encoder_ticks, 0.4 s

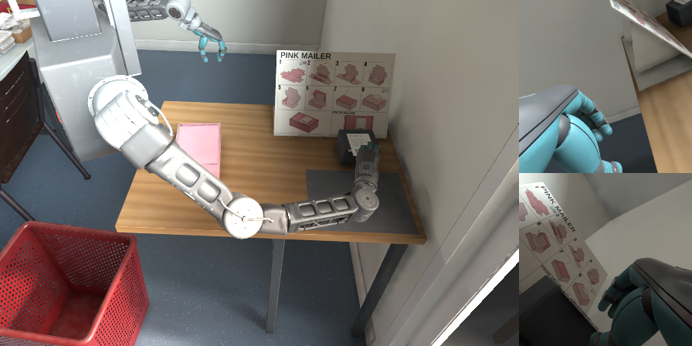R joints 33 32 -17 52 139 -54 -117, 708 -323 85, 71 50 -50, 24 50 83, 28, tips 15 25 124, 21 69 126, 4 68 125, -12 68 122. L joints 8 77 -4 134 64 -71 34, 443 306 189, -1 0 -100, -98 21 1, 35, tips 15 -22 124, 22 -72 125, 4 -72 125, -13 -72 122. Torso joints 295. Base. Camera -14 -933 861, 34 63 -70, 89 -46 2
2421,2418,1860,2640,3631,1433,714,28,15,25,124,21,69,126,4,68,125,-12,68,122,2140,2922,1998,3575,2771,1240,2434,35,15,-22,124,22,-72,125,4,-72,125,-13,-72,122,295,0,0,2048

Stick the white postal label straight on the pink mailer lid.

2441,2359,1885,2575,3650,1402,664,28,15,25,124,21,69,126,4,68,126,-12,68,122,2139,2922,1999,3575,2771,1241,2434,34,15,-22,124,21,-72,125,4,-72,125,-13,-73,122,295,0,0,2048
